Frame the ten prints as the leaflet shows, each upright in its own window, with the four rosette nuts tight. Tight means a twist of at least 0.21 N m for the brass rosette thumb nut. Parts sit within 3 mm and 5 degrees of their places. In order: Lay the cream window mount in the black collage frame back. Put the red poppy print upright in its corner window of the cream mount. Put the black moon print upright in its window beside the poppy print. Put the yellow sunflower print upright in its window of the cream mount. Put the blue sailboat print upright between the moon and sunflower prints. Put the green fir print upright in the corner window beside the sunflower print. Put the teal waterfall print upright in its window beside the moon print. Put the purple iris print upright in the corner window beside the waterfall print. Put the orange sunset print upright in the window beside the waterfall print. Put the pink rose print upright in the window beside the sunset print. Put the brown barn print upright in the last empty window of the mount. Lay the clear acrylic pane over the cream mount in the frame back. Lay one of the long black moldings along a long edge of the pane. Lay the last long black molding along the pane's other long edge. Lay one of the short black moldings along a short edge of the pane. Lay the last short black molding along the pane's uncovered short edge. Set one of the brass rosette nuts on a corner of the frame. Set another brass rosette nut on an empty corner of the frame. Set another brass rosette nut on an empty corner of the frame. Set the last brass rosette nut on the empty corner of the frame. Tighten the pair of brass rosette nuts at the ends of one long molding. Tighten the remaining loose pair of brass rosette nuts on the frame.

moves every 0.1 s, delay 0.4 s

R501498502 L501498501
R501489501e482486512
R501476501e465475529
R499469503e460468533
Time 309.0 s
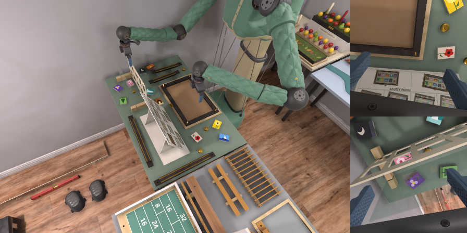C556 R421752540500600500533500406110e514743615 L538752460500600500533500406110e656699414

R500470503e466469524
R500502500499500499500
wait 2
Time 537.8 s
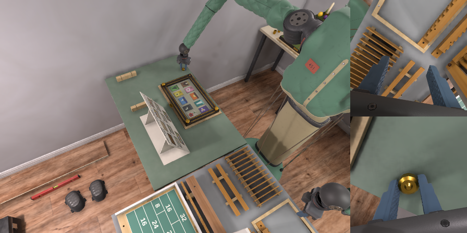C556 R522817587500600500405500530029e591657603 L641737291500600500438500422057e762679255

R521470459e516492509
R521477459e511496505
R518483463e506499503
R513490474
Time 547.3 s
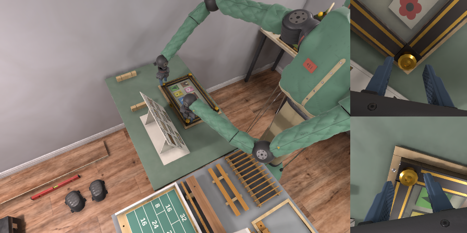C556 R481802532500600500554500584046e568668584 L527802445500600500585500447045e623746361

R501503500 L501504500
hold
hold
R502501501500503500500 L502502500500504500500
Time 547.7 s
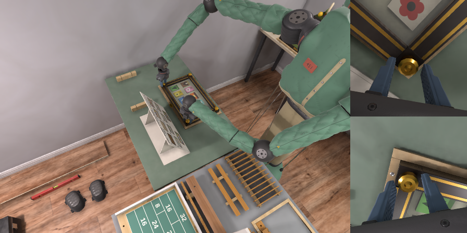C556 R481807532500600499554500584030e566669583 L527807445500600500585500447030e623747362

R502501500500522500500 L502502500500523500500
R502501500500543500500 L502502500500543500500e484483493
R502501500500555500500 L502502499500555500500
R502501500500557500500 L502502499500557500500
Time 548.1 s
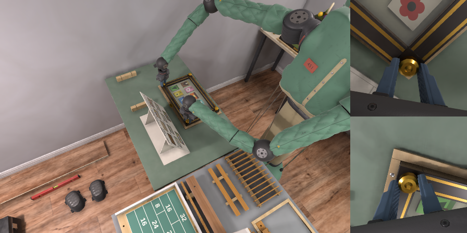C556 R481807532500600500554500584029e565669582 L527807445500600500585500447029e623747363

R502501500500556500500e493505493 L502502499500556500500e482478494
R502501500500555500500 L502502499500555500500
R502501500500556500500 L502502499500556500500
R502501500500557500500 L502502499500557501500e483478498
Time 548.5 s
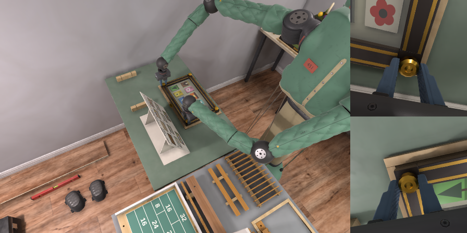C556 R481807532500600500593500537029e566670582 L527807445500600500538500407029e619741358

R502501501500557500500 L502502500500557501500
R502501500500556500500e494505493 L502502500500556500500
R502501501500556500500 L502502500499556500500
R502501500500556500500 L502502499499556500500
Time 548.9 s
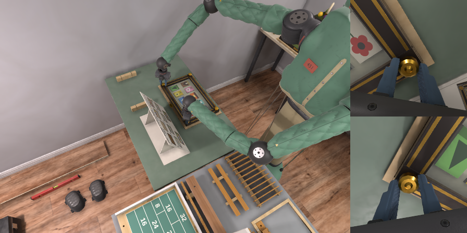C556 R481807532500600500591500459029e566670582 L527807445500600500459500409029e613733353

R502501500500556500500e493505492 L502502500500556500500e487481505
R502501500500557500500 L502501500500557500500
R502501500500556500500 L502501499500556500500
R502501500500556500500 L502501499500556501500
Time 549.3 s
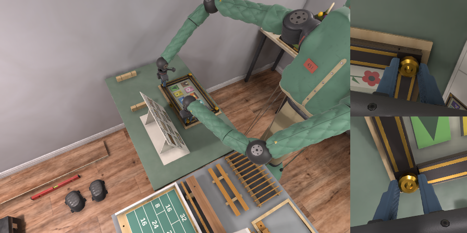C556 R481807532500600500533500406029e566670582 L527807445500600500406500467029e607724350

R502501500500556500500e493505492 L502501500500556501500e489485507
R502501500500556500500 L502501500500557500500
R502501500500556500500 L502501499500556500500
R502501500500556500500 L502501499500556501500e492488509
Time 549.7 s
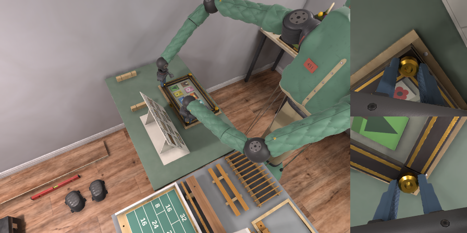C556 R481807532500600500453500411029e566670582 L527807445501600500411500546029e602717349

R502501500500556500500 L502501499500556501500
R502501500500549500510 L502501499500549500510
R502501500500511500500e494505493 L502501500500511500500
R502501500500471500500 L502501500500471500500e502509508
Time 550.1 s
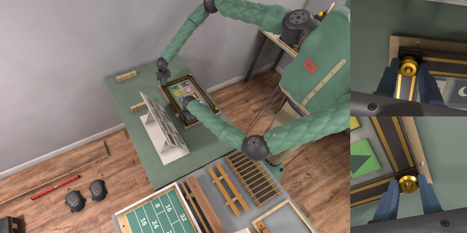C556 R481807532500600500404500473029e566670582 L527807445500600500473500596029e599710349

R501498499500449500500 L502500499500449500500
R503497500500445500500 L502497499500445500500
R503497500500445500500e493504492 L503498499500445500500e507517509
R503497500500445500500 L502498500500445501500
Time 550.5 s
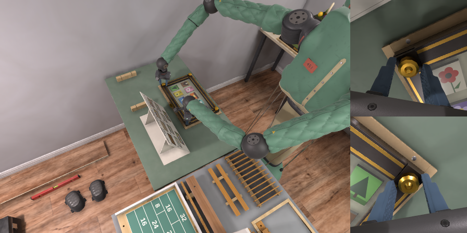C556 R481808533500600500401500511039e566670582 L527808445500600500511500599039e597706349

R501497499500444500500 L502499500499444500500
R502499500500443500500 L501500499499443500500e507518512
R501499500500444500500 L500499499500444500500
R501499500500445500500e492504491 L501498500500445500500
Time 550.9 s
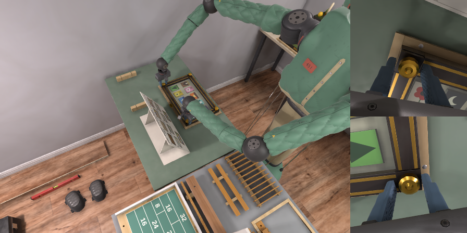C556 R481807533500600500423500437039e566670582 L527807445500600500436500577039e600711348

R501498499500444500500 L502499500500445500500
R501497499500444501500 L501498500500445501500e508517513
R502498499500445500500 L502499499500445500500
R502498500500445500500 L502498500500445500500
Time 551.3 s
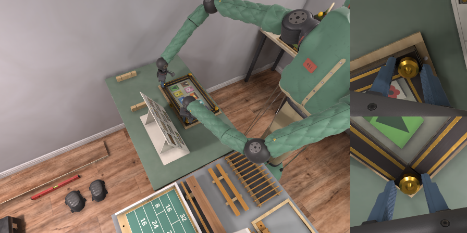C556 R481808533500600500494500400039e566670582 L527808445500600500400500506039e603718349

R502498500500445500500e493505492 L502499500500445500500e509519516
R502498500500445500500 L501499500500445500500
R501498499500444500500 L501499500499444500500
R502499499500444500500 L502499500499444500500e511518519
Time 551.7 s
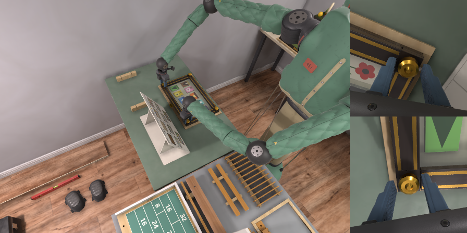C556 R481807532500600500569500427039e566670582 L527808445500600500428501431039e608726350

R502498500500445501500 L502498500500445501500
R502498500500444501500e494504493 L501499499500444501500
R502498500500444500500 L502499499500444500500
R501497499500448500500 L502499500500448500500e510515523
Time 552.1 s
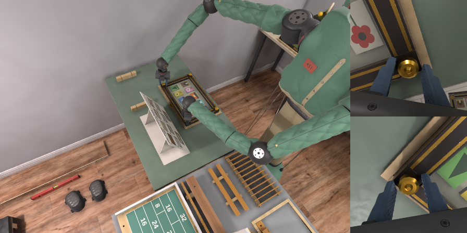C556 R481808533500600500600500500039e566670582 L527808445501600500500500400039e614735354

R501498499500466500500 L502499500499466500500
hold
L501498499500499501500
L501499499
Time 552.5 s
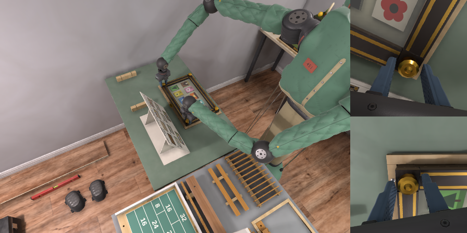C556 R481808533500600500569500573039e566670582 L527808445501600500573500432039e621744359

R502498500
hold
R502498500
R502498500500512500480 L501498500500512500480
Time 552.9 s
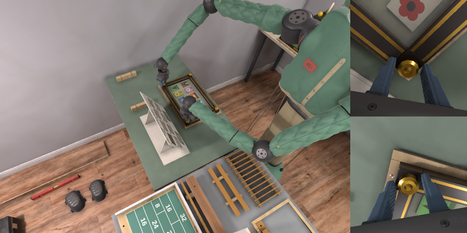C556 R481808533500600500553500585039e566670582 L527808445500600500585500447039e623747362

R502498499500533500500e491504491 L501498500500534500500
R501498499500549500500 L501498499500550500500
R500497499500555500500 L501498499500554500500e479476493
R501497500501556500500 L501498499500556500500
R502497500501556500500 L501498499500556500500
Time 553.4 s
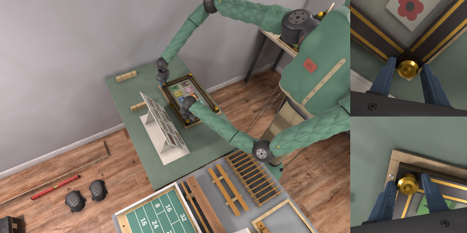C556 R481808533500600500559500581039e566670582 L527808445500600500581500442039e623746361

R502498500500557500500 L501498499500557500500e482477498
R502498500500557500500 L501498499500557500500
R502498500500556500500e493504492 L501498500500556500500
R502498500500556500500 L501498500500556500500
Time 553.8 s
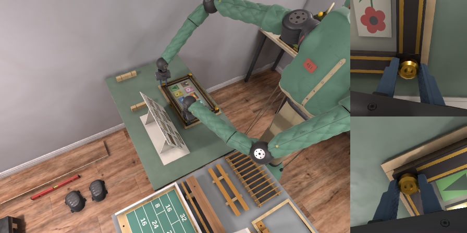C556 R481808532500600500598500519029e565670582 L527808445500600500519500402029e616738355

R502497500500556500500 L501498500500557501500e484478503
R502497500500556500500 L501498500500557501500
R502497500500556500500 L501498500500556500500
R502497500500557500500e494505493 L502498500500556500500
